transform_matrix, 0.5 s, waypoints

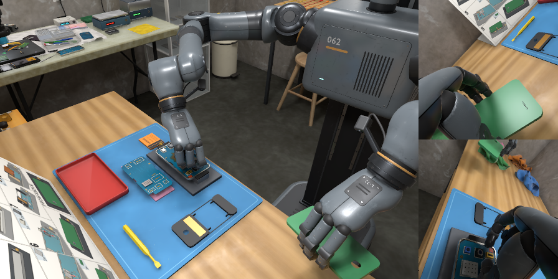R 549 -188 851, 1 3 -100, 44 90 3, 8, tips 18 29 107, 25 62 108, 6 44 75, -13 40 66. L 570 164 911, -1 1 -100, -94 34 1, 67, tips 17 -6 124, 27 -90 125, 6 -90 125, -16 -90 121. Camera 933 226 1355, -58 -54 -61, -67 74 -1
right matrix: -0.898 0.440 0.012 0.549 0.440 0.897 0.030 -0.188 0.002 0.033 -0.999 0.851; gripper: 0.008; thumb: 0.018 0.029 0.107; index: 0.025 0.062 0.108; middle: 0.006 0.044 0.075; ring: -0.013 0.040 0.066
left matrix: -0.341 -0.940 -0.006 0.570 -0.940 0.341 0.006 0.164 -0.004 0.008 -1.000 0.911; gripper: 0.067; thumb: 0.017 -0.006 0.124; index: 0.027 -0.090 0.125; middle: 0.006 -0.090 0.125; ring: -0.016 -0.090 0.121

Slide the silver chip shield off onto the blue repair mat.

right matrix: -0.963 0.270 0.000 0.534 0.270 0.962 0.026 -0.202 0.007 0.025 -1.000 0.843; thumb: 0.017 0.029 0.108; index: 0.025 0.063 0.109
left matrix: -0.341 -0.940 -0.006 0.570 -0.940 0.341 0.007 0.164 -0.004 0.008 -1.000 0.911; gripper: 0.052; thumb: 0.017 -0.019 0.123; index: 0.029 -0.083 0.125; middle: 0.006 -0.086 0.124; ring: -0.017 -0.088 0.121
